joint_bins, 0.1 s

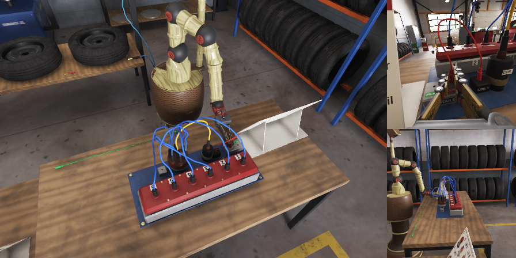R joints -20 -2 94 77 -143 71 -5, 608 46 67, 95 -26 -18, -27 -96 -3, 11. Torso joints 219. Base. Camera 1192 -509 1059, -58 32 -75, 46 89 1

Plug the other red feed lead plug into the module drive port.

128 130 128 127 128 128 128 0 128 128 128 128
